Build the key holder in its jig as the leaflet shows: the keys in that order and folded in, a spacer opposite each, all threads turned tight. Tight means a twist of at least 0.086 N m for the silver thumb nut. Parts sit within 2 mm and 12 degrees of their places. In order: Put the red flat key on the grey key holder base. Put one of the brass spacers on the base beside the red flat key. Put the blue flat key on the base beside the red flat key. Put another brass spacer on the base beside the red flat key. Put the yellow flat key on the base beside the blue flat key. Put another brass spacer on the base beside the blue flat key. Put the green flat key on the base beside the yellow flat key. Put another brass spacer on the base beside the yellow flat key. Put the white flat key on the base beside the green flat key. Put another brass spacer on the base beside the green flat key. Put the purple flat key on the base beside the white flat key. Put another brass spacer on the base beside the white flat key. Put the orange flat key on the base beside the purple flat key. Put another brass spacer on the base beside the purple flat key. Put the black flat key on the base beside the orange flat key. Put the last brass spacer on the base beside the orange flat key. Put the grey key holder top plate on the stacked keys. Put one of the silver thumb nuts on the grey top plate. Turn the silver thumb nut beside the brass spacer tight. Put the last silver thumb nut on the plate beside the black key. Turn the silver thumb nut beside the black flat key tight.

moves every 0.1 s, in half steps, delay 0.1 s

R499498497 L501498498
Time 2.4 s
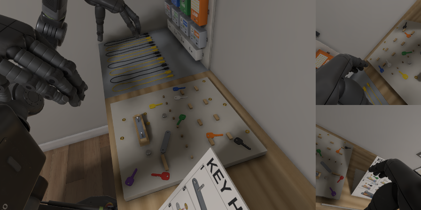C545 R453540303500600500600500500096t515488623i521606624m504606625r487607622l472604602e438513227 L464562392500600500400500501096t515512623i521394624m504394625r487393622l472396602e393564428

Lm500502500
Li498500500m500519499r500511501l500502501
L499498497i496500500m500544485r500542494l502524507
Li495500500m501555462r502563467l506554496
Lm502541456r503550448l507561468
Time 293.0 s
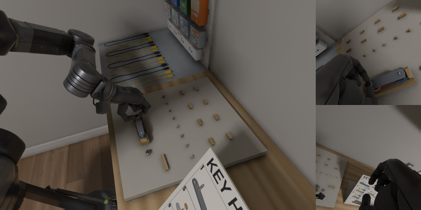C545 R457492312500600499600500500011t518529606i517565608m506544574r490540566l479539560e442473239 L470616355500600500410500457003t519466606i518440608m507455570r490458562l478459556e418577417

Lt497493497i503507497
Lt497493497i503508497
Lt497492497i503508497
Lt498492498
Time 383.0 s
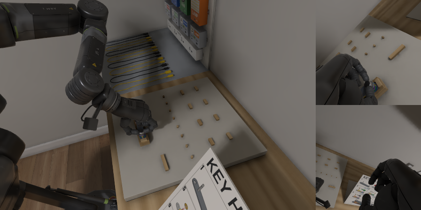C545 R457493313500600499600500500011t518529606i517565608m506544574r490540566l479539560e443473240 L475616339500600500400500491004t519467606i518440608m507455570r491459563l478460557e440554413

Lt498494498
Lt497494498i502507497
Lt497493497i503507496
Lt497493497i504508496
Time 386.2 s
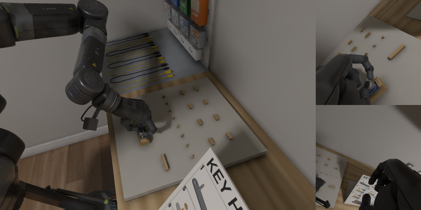C545 R457493313500600499600500500011t518529606i517565608m506544574r490540566l479539560e443473240 L475617339500600500400500491003t507466606i529440608m507455570r491459563l478460557e440554413

Lt510503500i491496500
Lt510502500i490497500
Lt506500499i494501499
Lt503497499i498505499
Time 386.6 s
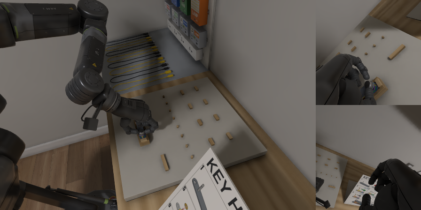C545 R457493312500600499600500500011t518529606i517565608m506544574r490540566l479539560e443473239 L475617339500600500400500491008t517468606i519436608m507455570r491459563l478460557e440554413

Lt501493498i501509498
Lt499493499i501509498
Li501507498
Lt498494498
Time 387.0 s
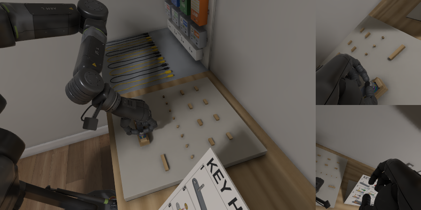C545 R457493313500600499600500500011t518529606i517565608m506544574r490540566l479539560e443473240 L475616339500600500400500491003t519466606i518440608m507455570r491459563l478460557e440554413

Li502507497
Lt497494497i503507496
Lt496493497i504508496
Lt496492497
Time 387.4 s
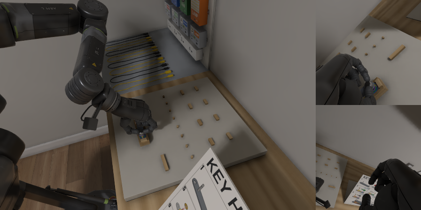C545 R457493312500600499600500500011t518529606i517565608m506544574r490540566l479539560e443473240 L475616339500600500400500491003t516466606i520440608m507455570r491459563l478460557e440554413

Lt497492498i502508497
Lt498492498
Lt497498500i502502500
Lt497501500i503500500
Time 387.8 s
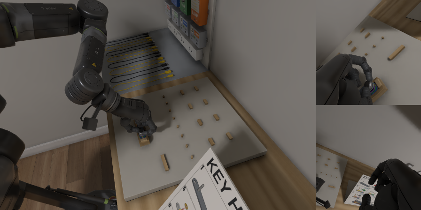C545 R457492312500600499600500500011t518529606i517565608m506544574r490540566l479539560e443473240 L475616338500600500400500491000t510464606i525443608m507455570r491459563l478460557e440554413

Lt496503500i504497500
Lt498503500i502496500
Lt503503499i497495499
Lt508503499i492496499
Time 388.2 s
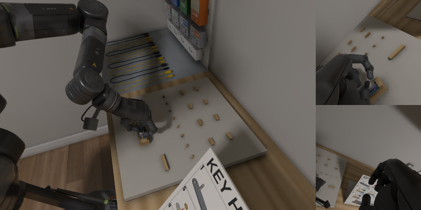C545 R457493313500600499600500500011t518529606i517565608m506544574r490540566l479539560e443473240 L475617339500600500400500491004t508466606i528439608m507455570r491459563l478460557e440554413

Lt511503500i490497500
Lt508501500i493499500
Lt504498500i497503500
Lt501494499i500507499
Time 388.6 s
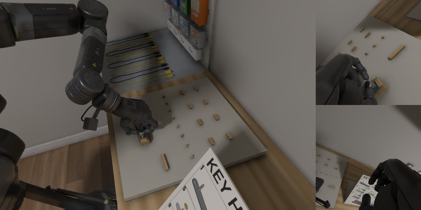C545 R457493312500600499600500500011t518529606i517565608m506544574r490540566l479539560e443473239 L475617339500600500400500491007t518469606i518437608m507455570r491459563l478460557e440554413

Lt500492498i501509498
Lt499494499i501507498
hold
Lt498494498i502507497
Lt497494497i503507496
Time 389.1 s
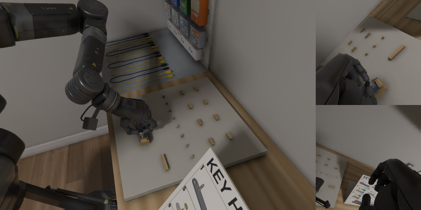C545 R457492312500600499600500500011t518529606i517565608m506544574r490540566l479539560e443473240 L475616339500600500400500491003t518466606i518440609m507455570r491459563l478460557e440554413

Lt496493497i503508496
Lt496493497i503508496
Lt497492497
Li501508497
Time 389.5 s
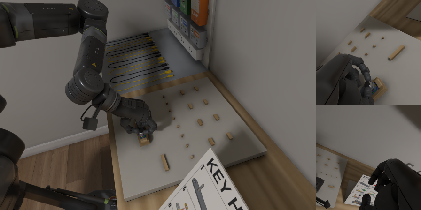C545 R457493312500600499600500500011t518529606i517565608m506544574r490540566l479539560e443473240 L475616338500600500400500491001t512465606i523441608m507455570r491459563l478460557e440554413

Lt499492498i500508497
Lt497499500i503501499
Lt495501500i504498500
Lt497502500
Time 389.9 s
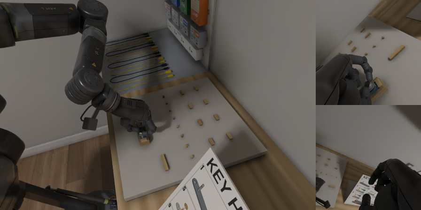C545 R457493312500600499600500500011t518529606i517565608m506544574r490540566l479539560e443473240 L475616339500600500400500491000t508464606i527443608m507455570r491459563l478460557e440554413

Lt501503500i500496500
Lt507503500i494495500
Lt511503500i491496500
Lt510503500i491497500
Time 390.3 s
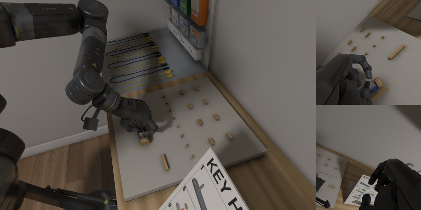C545 R457493313500600499600500500011t518529606i517565608m506544574r490540566l479539560e443473240 L475617339500600500400500491006t513468606i523437608m507455570r491459563l478460557e440554413

Lt506500499i495502499
L499498497t502496499i499506499
Lt500493498i501509498
Lt498493498i501508498
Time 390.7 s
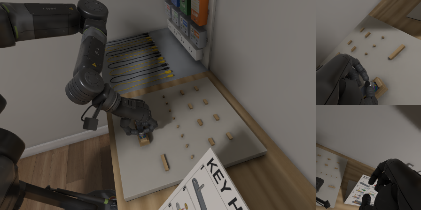C545 R457493313500600499600500500011t518529606i517565608m506544574r490540566l479539560e443473240 L475617339500600500400500491004t519467606i518440608m507455570r491459563l478460557e440554413

hold
Li502507497
Lt498493498
Lt497493498i503507497
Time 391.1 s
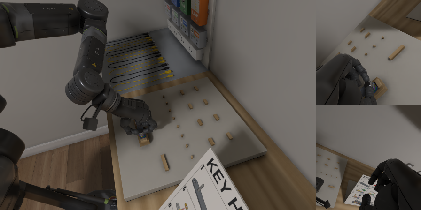C545 R457493312500600499600500500011t518529606i517565608m506544574r490540566l479539560e443473240 L475616338500600500400500491003t517466606i519440608m507455570r491459563l478460557e440554413

Lt497493497i503507497
Lt497492497i503508497
Li502508497
Lt499492497
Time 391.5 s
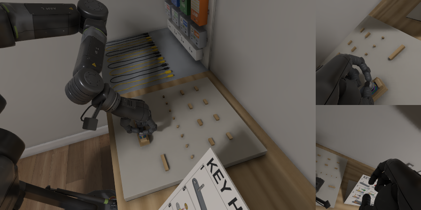C545 R457492312500600499600500500011t518529606i517565608m506544574r490540566l479539560e443473240 L475616338500600500400500491001t512465606i524442608m507455570r491459563l478460557e440554413

Lt497498500i502501500
Lt496501500i503498500
Lt496502500i504497500
Lt499503500i501496500
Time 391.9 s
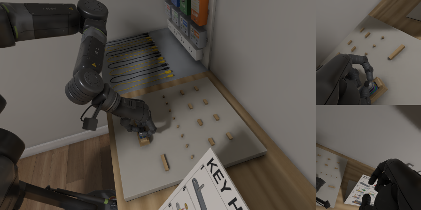C545 R457493312500600499600500500011t518529606i517565608m506544574r490540566l479539560e443473240 L475617339500600500400500491001t507465606i528442608m507455570r491459563l478460557e440554413

Lt504503500i496495500
Lt509503500i491495500
Lt511503500i490497500
Lt508501499i494500499
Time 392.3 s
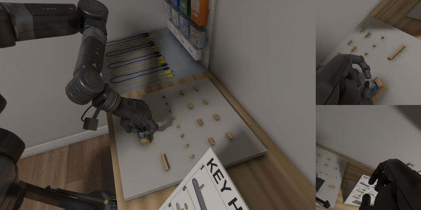C545 R457493313500600499600500500011t518529606i517565608m506544574r490540566l479539560e443473240 L475617339500600500400500491007t513468606i522436608m507455570r491459563l478460557e440554413

Lt504497499i498505499
Lt501494498i501508498
Lt500492498i501509498
Lt498494499
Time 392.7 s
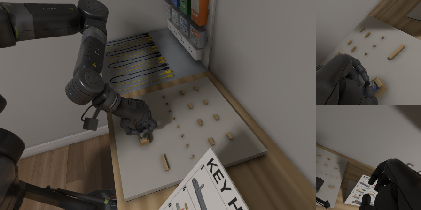C545 R457493313500600499600500500011t518529606i517565608m506544574r490540566l479539560e443473240 L475617339500600500400500491003t519466605i519440608m507455570r491459563l478460557e440554413

hold
Lt497494498i502507497
Lt497494497i503507496
Lt496494497i503508496
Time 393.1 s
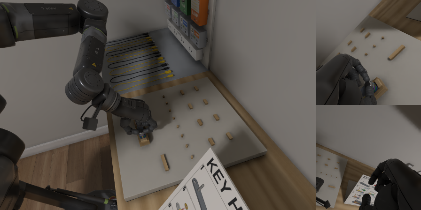C545 R457493312500600499600500500011t518529606i517565608m506544574r490540566l479539560e443473240 L475616338500600500400500491002t517465606i520440609m507455570r491459563l478460557e440554413

Lt496493497i503508496
Lt496492498i502508497
Li501508497
hold
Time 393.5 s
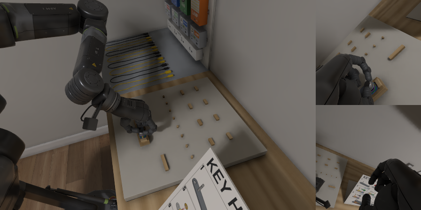C545 R457493312500600499600500500011t518529606i517565608m506544574r490540566l479539560e443473240 L475616338500600500400500491001t512464606i525442608m507455570r491459563l478460557e440554413

Lt496500500i502500500
Lt495502500i504497500
Lt496503500
Lt502503500i499495500
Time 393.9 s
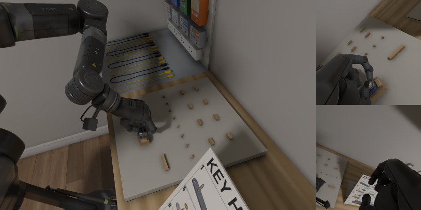C545 R457493313500600499600500500011t518529606i517565608m506544574r490540566l479539560e443473240 L475617339500600500400500491002t507465606i529441608m507455570r491459563l478460557e440554413

Lt508503499i493495499
Lt511503499i490496499
Lt509502500i492499500
Lt505499500i496503500
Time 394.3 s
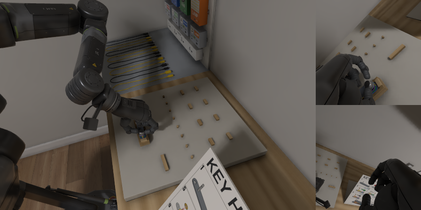C545 R457492312500600499600500500011t518529606i517565608m506544574r490540566l479539560e443473239 L475617339500600500400500491008t517468605i519436608m507455570r491459563l478460557e440554413

Lt501495499i499507499
Lt500492498i501509498
Lt499494498
Li501507497
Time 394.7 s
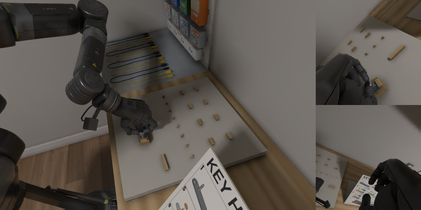C545 R457493313500600499600500500011t518529606i517565608m506544574r490540566l479539560e443473240 L475616339500600500400500491003t519466606i518440608m507455570r491459563l478460557e440554413

Lt498494498i502507497
Lt497494498i503507497
Lt496494498
Lt496493498i503508497
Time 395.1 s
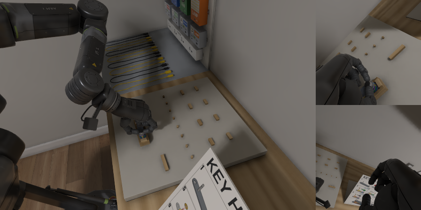C545 R457493312500600499600500500011t518529606i517565608m506544574r490540566l479539560e443473240 L475616339500600500400500491002t517466606i520440608m507455570r491459563l478460557e440554413

Lt496492498
Li502508497
Lt498492497
Lt499494498i499506497
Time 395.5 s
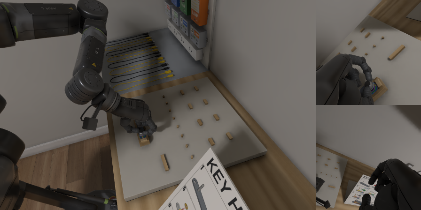C545 R457492312500600499600500500011t518529606i517565608m506544574r490540566l479539560e443473240 L475616338500600500400500491000t512464607i525442609m507455570r491459563l478460557e440554413

Lt497498498i500502498
Lt495502499i503498499
Li503497499
Lt499503500i500495500
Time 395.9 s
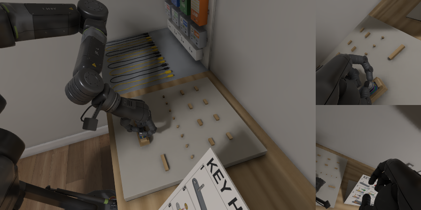C545 R457493313500600499600500500011t518529606i517565608m506544574r490540566l479539560e443473240 L475617339500600500400500491001t508465606i528442607m507455570r491459563l478460557e440554413

Lt505503500i495495500
Lt509503500i491496500
Lt509502500i492498500
Lt499500500i500500501m500500501
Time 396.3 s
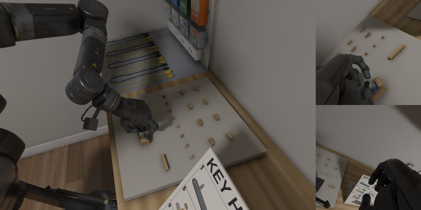C545 R457493313500600499600500500011t518529606i517565608m506544574r490540566l479539560e443473240 L475617339500600500400500491007t514468606i521436608m507455570r491459563l478460557e440554413

Lt502502501i498499500m499501504r500500502l500500501
Li498499500m499501504r499500502l500500502
L499498497498496499500t503503501i497498500m500501503
L498496499498468499500t501502500r500500502l500501501
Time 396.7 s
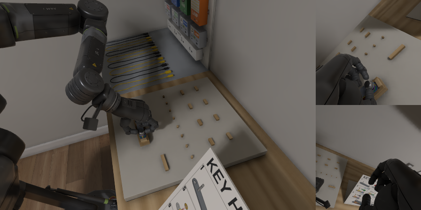C545 R457493313500600499600500500011t518529606i517565608m506544574r490540566l479539560e443473240 L475617339500600500400500490009t517470607i518435608m506456574r490459565l478460558e440554413

L497494501500438500500i499499500
L498494499500418500500e539540437
L499496497500412500500l501501501
L497498497502412501500e543518430
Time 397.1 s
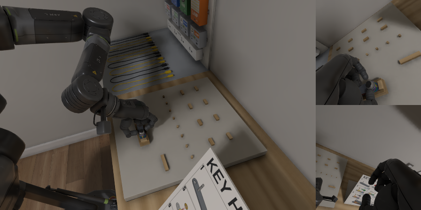C545 R457493312500600499600500500011t518529606i517565608m506544574r490540566l479539560e443473239 L475616339500600499412499452011t517471606i517434608m507457574r490460566l478461559e444559407

L496500499502416501500e550486435
L498498499502444501500e541470455
L500500500e522476480
L498500499e508486494
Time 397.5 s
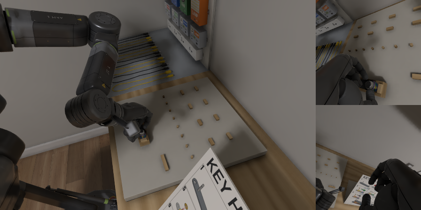C545 R457493312500600500600500500011t518529606i517565608m506544574r490540566l479539560e443473240 L475616339500600499443499418011t517471606i517434608m507457574r490460566l479461560e453558395

hold
hold
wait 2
Lt500495500i500505500
hold
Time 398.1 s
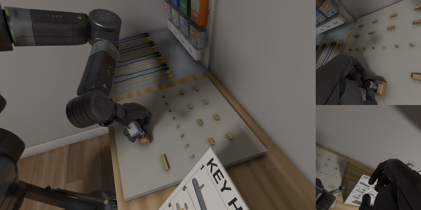C545 R457493312500600499600500500011t518529606i517565608m506544574r490540566l479539560e443472240 L475616339500600499443499418011t517471606i517434608m507457574r490460566l479461560e453557395

Li500505500
Li501505500
Lt500504500i501505500
Lt500501499i500503498
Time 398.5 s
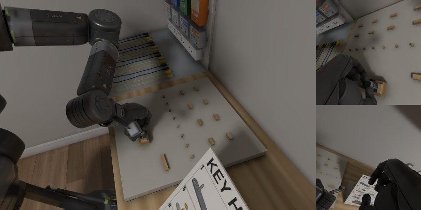C545 R457493312500600500600500500011t518529606i517565608m506544574r490540566l479539560e443472240 L475616339500600499443499418004t517467607i518440608m507457574r490460566l479461560e453557394

Lt501493496i501507495m500500498r500500498l500499498
Lt501487494i502511493m500500497r500500497l500500497
Lt502486493i503512492m500500497l501500497
Lt502485493i503515492m500500497r500500497l501500497
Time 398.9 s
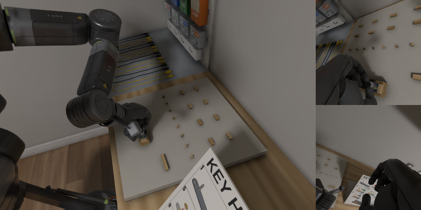C545 R457493312500600499600500500011t518529606i517565608m506544574r490540566l479539560e443472240 L475616339500600499443499418003t517468606i518442607m507457572r490460564l479461558e453557395

Lt502487494i503514493m500500497r500500497
Lt501489495i502512494m500500497l500500498
Lt502487493i503513492m500500497r499500497l500500498
Lt502486492i503514491m500500497l500500498
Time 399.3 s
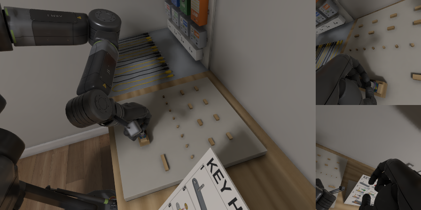C545 R457493312500600500600500500011t518529606i517565608m506544574r490540566l479539560e443472240 L475616339500600499443499418003t517467607i518442608m507457568r491460561l479461555e453557395

L498500499500502500500t502485492i503515491m500500497r500499497l500499498
L498500499501516498500m500500497l500499498e506474506
L501502498501532498500m500499498r500499498
L501502498500540500500e502462520
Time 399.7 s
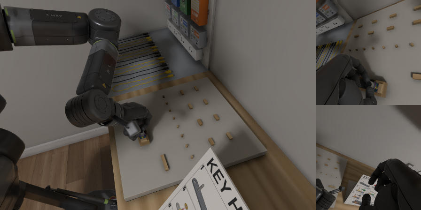C545 R457493312500600500600500500011t518529606i517565608m506544574r490540566l479539560e443473240 L475616339500600500438500422003t518467607i519442608m507456564r490459558l479460552e454553396

L501504498500542500500
L501504498500544500500m500499499r500499499l500499499
L501504498502546501500
L501504498502546501500
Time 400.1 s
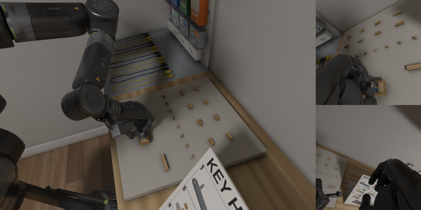C545 R457492312500600499600500500011t518529606i517565608m506544574r490540566l479539560e443473240 L475616339501600499421500439003t518467607i519442608m507455563r490459557l478459551e453550399

L501504498500544500500r499499499l500499500
L501504498500544500500
L501504498500544500500
L499504497500544500500
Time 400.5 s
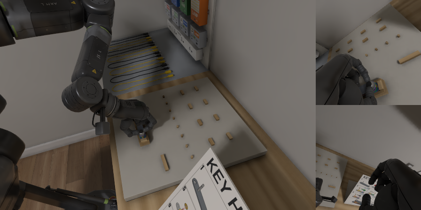C545 R457492313500600499600500500011t518529606i517565608m506544574r490540566l479539560e443473240 L475616339501600500405501468004t518467607i519442608m507455563r490457556l478458551e448545407

L499504497499544502500
L499504497501544503500
L499504496502546501500
L499504496500546500500
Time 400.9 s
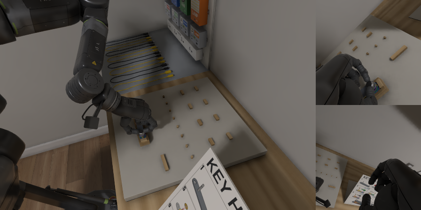C545 R457492313500600499600500500011t518529606i517565608m506544574r490540566l479539560e443473239 L475616339500600500400500496004t519467607i519442608m507455563r490457556l478458551e444542413

L499504496500544500500
L499504497500534500500
L499504497500524500500
L497504497500516500500e494490506
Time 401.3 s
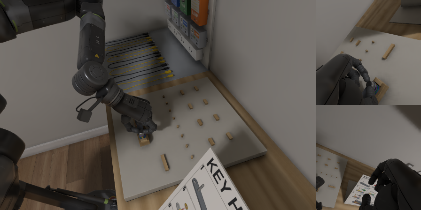C545 R457492313500600499600500500011t518529606i517565608m506544574r490540566l479539560e443473239 L476616339501600500402501521004t520467607i519442608m507455563r490457556l478458551e439540418

L497504497500516500500
L497504497499516502500
L497504497499516502500
L497504497500514500500
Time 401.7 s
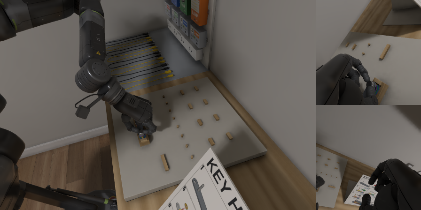C545 R457492312500600499600500500011t518529606i517565608m506544574r490540566l479539560e443472239 L476616339501600499404501530004t520467607i519442608m507455563r490457556l478458551e439538419

L497504497502514501500
L497504497502516501500
L497504497500516500500t497485491
L497504497500516500500
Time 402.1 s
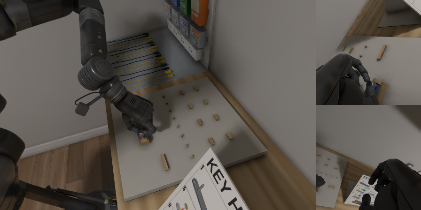C545 R457493313500600499600500500011t518529606i517565608m506544574r490540566l479539560e443472239 L476616339500600500408500538004t521467607i519442608m507455563r490457556l478458551e438537419

L497504497500516500500
L497504497501526503500
L499504497501536503500
L498504499500542500500
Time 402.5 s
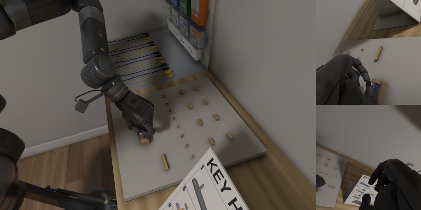C545 R457492312500600499600500500011t518529606i517565608m506544574r490540566l479539560e443472239 L476616338501600500413501549003t520467606i519441608m507455563r490457556l478458551e437535420

L498504499500542500500
L498502499500528500500
hold
hold
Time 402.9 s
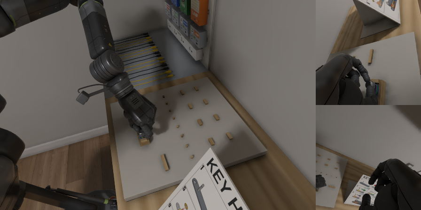C545 R457492312500600499600500500011t518529606i517565608m506544574r490540566l479539560e443472239 L476616338500600499428501570003t520467606i519442608m507455563r490457556l478458551e436530421

hold
hold
hold
hold
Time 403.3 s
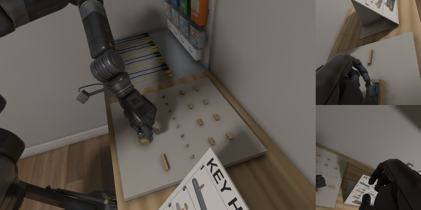C545 R457493313500600499600500500011t518529606i517565608m506544574r490540566l479539560e443472239 L476616338500600499428501570003t520467606i519441608m507455563r490457556l478458551e436530421

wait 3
L499500497t498492496i501509495
L499498497500500500500t500499500i500501500
L498496499t500501500i500499500
L498494499t500502500i500498500
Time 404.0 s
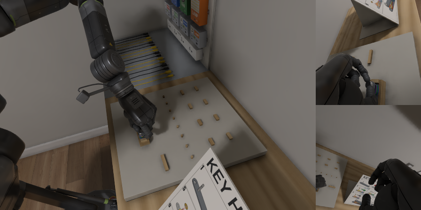C545 R457493313500600499600500500011t518529606i517565608m506544574r490540566l479539560e443472240 L476616338500600499428501570004t520467606i519441609m507455563r490457556l478458551e436530421

Lt500503501i500498500
Lt500503500i500497500
Lt499504500i499494500m500501504r500502502l500501501
Lt498502499i499495499m500501506r500502506l501502505
